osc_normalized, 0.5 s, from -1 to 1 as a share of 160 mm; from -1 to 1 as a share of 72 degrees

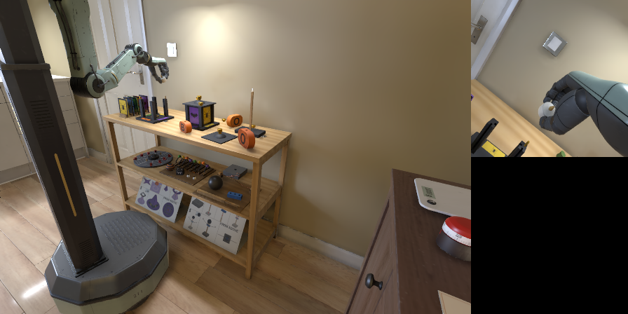R 538 240 1032, 44 16 -88, 82 32 47, 29, tips 20 30 149, 31 79 150, 8 79 150, -14 52 67. Base. Camera -214 -1108 1185, 66 62 -42, 69 -72 3

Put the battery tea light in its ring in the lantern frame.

[0.002, -0.005, 0.004, 0.000, 0.000, 0.000, 0.75, 0.000, 0.000, 0.000, 0.000, 0.000, 0.000, 0.000, 0.000, 0.000, 0.000, 0.000, 0.000, 0.032, 0.001, 0.041]
